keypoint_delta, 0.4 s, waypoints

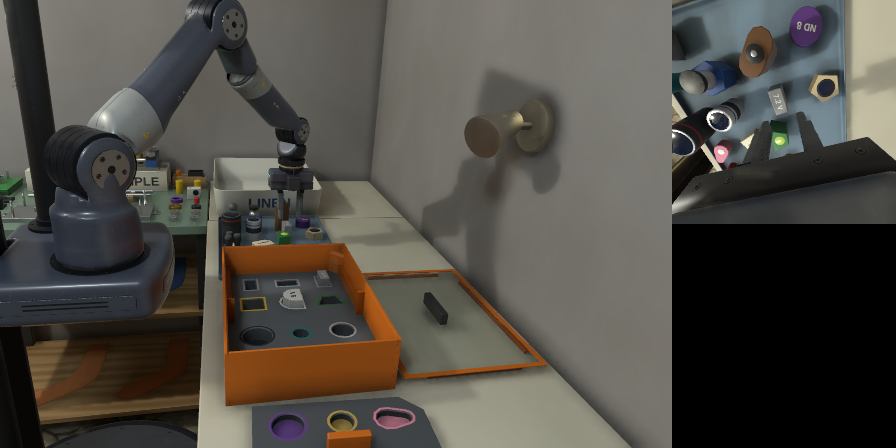R -94 449 1227, 0 100 -1, 96 0 28, 37. Base. Camera 533, 2 36 93, 100 -7 0

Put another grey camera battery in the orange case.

R492511521500499502500499502 B500500500
